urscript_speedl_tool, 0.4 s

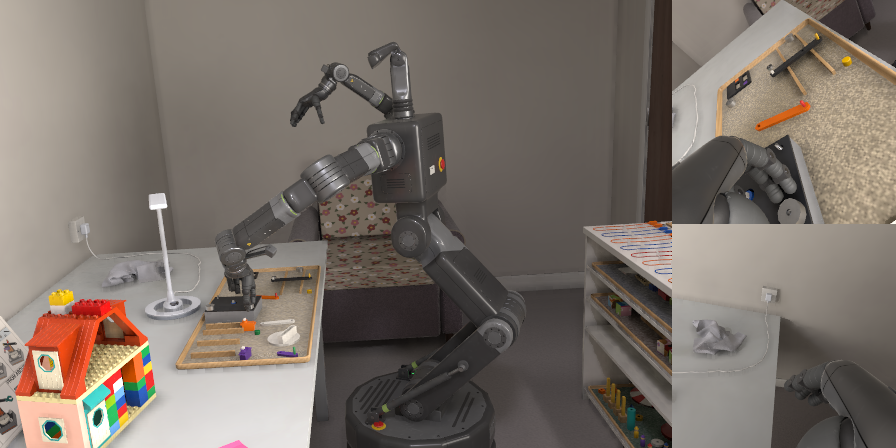R -122 218 2476, -12 91 -40, -96 0 29, 96, tips 15 -12 123, 21 106 124, 4 106 125, -13 107 122, -28 104 102. L -287 640 1717, 2 100 1, 5 1 -100, 34, tips 14 -22 124, 24 -71 125, 6 -72 125, -10 -41 64, -22 -40 58. Base. Camera 696, -2 24 97, 100 7 0

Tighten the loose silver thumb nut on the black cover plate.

speedl(in_tool([0.000, -0.001, 0.000, 0.00, 0.00, 0.00]), a=5) # right
rq_move(0) # right
set_thumb([0.000, 0.000, 0.000]) # right
set_index([0.000, 0.000, 0.000]) # right
set_middle([0.000, 0.000, 0.000]) # right
set_ring([0.000, 0.000, 0.000]) # right
set_little([0.000, 0.000, 0.000]) # right
speedl(in_tool([0.002, 0.002, 0.002, 0.03, 0.02, -1.51]), a=5) # left
rq_move(164) # left
set_thumb([0.000, 0.000, 0.000]) # left
set_index([0.000, 0.000, 0.000]) # left
set_middle([0.000, 0.000, 0.000]) # left
set_ring([0.000, 0.001, 0.002]) # left
set_little([0.002, 0.001, 0.003]) # left
set_base([0.000, 0.000, 0.000])
